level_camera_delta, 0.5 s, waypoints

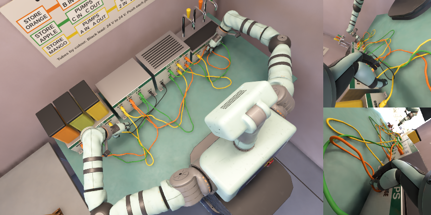R 186 1054 797, -8 99 9, -77 -1 -64, 4, tips 15 32 104, 17 47 105, 1 51 106. L -285 956 285, -7 99 10, -77 1 -63, 39, tips 12 -13 104, 18 -65 105, 4 -65 105. Base. Camera 1104, -10 92 39, 99 10 0

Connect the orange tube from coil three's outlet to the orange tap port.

R500500499500501501520t497489501i501509500m502507499 L499501501500500500501t500499500m500500500 B500500500
